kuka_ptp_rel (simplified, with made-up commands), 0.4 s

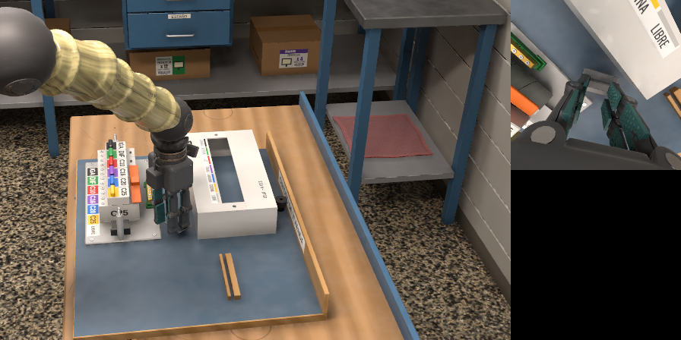R joints 133 29 26 104 -54 -50 26, 743 -232 60, 0 -1 -100, 25 -97 1, 31. Torso joints 605. Camera 260 -1454 1050, 40 73 -55, 89 -46 4

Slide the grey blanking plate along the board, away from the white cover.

PTP_REL {A1 2.52, A2 5.38, A3 -3.53, A4 1.54, A5 -2.49, A6 -0.82, A7 -3.39}
GRIP(21.3)
